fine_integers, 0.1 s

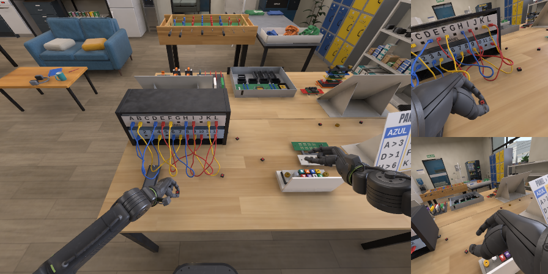R 441 -345 253, 49 58 -64, 76 -65 0, 12, tips 13 22 105, 13 56 105, 5 36 62, -8 34 55, -18 33 50. L 396 112 69, 1 -46 -89, -100 -3 0, 4, tips 14 -27 105, 13 -50 105, 6 -37 54, -8 -36 49, -18 -34 44. Base. Head 0 48. Camera 130 -1 691, 67 0 -75, 0 -100 0
44147,-34522,25309,-23285,-10764,-10817,1156,1272,2215,10451,1296,5632,10540,510,3631,6206,-822,3357,5543,-1797,3311,4991,39646,11175,6862,19888,-19209,4872,403,1373,-2712,10464,1345,-5025,10534,585,-3725,5448,-813,-3562,4892,-1783,-3443,4412,0,0,0,-6,8394

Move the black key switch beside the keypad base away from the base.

44152,-34543,25304,-23270,-10761,-10823,1141,1288,2199,10480,1300,5650,10516,471,3658,6182,-823,3356,5548,-1742,3329,4921,40748,7083,4817,19930,-19075,4951,0,1373,-3312,10264,1410,-4605,10422,584,-3679,5650,-818,-3499,4988,-1824,-3402,4556,0,-13,0,-10,8394
